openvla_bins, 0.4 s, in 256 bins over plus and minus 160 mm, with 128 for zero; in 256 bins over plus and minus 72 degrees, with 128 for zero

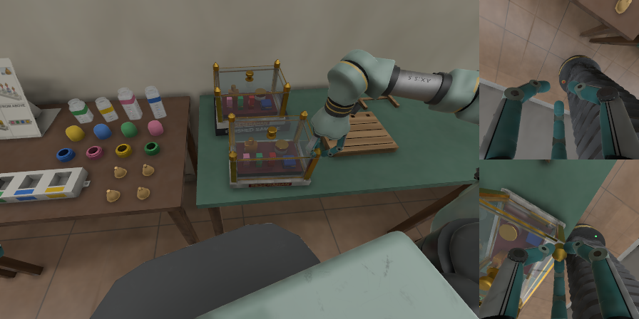R 230 -26 609, 0 62 79, 6 79 -61, 18, tips 0 -16 146, 15 8 146, -16 9 146. L -418 173 326, 0 62 79, 46 -70 55, 34, tips 0 25 146, 21 -13 147, -22 -13 147. Base. Camera 636, 0 -62 -79

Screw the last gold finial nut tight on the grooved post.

129 128 128 128 180 193 6 128 128 128 128 128 128 128 128 128 128 128 128 128 128 128 61 128 128 128 128 128 128 128 128 128 128 128 128
